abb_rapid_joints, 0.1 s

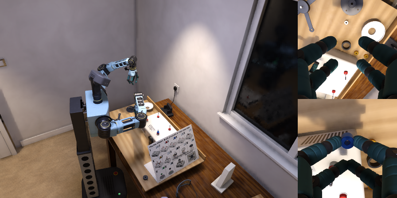R joints 84 -9 -89 77 83 -91 -11, 388 137 235, 0 0 -100, -12 99 0, 11, tips 19 -13 129, 19 14 130, -19 5 127, -19 -5 126. L joints 120 78 -91 107 -75 115 73, 392 377 444, 0 -1 -100, 76 65 0, 28, tips 19 22 131, 19 -22 131, -19 -22 131, -19 22 131. Torso joints 758. Base. Camera 44 -1397 1607, 22 77 -60, 97 -26 3
T_ROB_R: MoveAbsJ [83.6,-8.8,-89.0,77.1,83.1,-90.5,-11.1], vmax, fine, tool0;
T_ROB_R: g_MoveTo 10.7;
T_ROB_R: Set_thumb [18.6,-13.2,129.1];
T_ROB_R: Set_index [18.6,13.7,129.7];
T_ROB_R: Set_middle [-18.6,5.0,126.9];
T_ROB_R: Set_ring [-18.6,-5.1,126.4];
T_ROB_L: MoveAbsJ [120.4,77.7,-91.1,106.6,-74.5,115.0,72.6], vmax, fine, tool0;
T_ROB_L: g_MoveTo 27.6;
T_ROB_L: Set_thumb [18.6,22.0,131.3];
T_ROB_L: Set_index [18.6,-21.8,130.8];
T_ROB_L: Set_middle [-18.6,-21.5,131.1];
T_ROB_L: Set_ring [-18.6,21.7,131.0];
Set_torso [757.7];
Set_base [0.0,0.0,0.0];

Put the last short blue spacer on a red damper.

T_ROB_R: MoveAbsJ [86.9,-11.0,-85.7,61.0,84.5,-92.7,-25.2], vmax, fine, tool0;
T_ROB_R: g_MoveTo 0.0;
T_ROB_R: Set_thumb [18.5,6.0,120.2];
T_ROB_R: Set_index [18.6,-17.6,111.5];
T_ROB_R: Set_middle [-18.6,-16.8,113.1];
T_ROB_R: Set_ring [-18.6,16.1,112.8];
T_ROB_L: MoveAbsJ [120.4,77.7,-91.1,106.6,-74.5,115.1,72.5], vmax, fine, tool0;
T_ROB_L: g_MoveTo 27.8;
T_ROB_L: Set_thumb [18.6,22.2,131.3];
T_ROB_L: Set_index [18.6,-22.6,131.6];
T_ROB_L: Set_middle [-18.6,-21.3,130.8];
T_ROB_L: Set_ring [-18.6,21.5,130.7];
Set_base [0.0,-0.2,0.0];
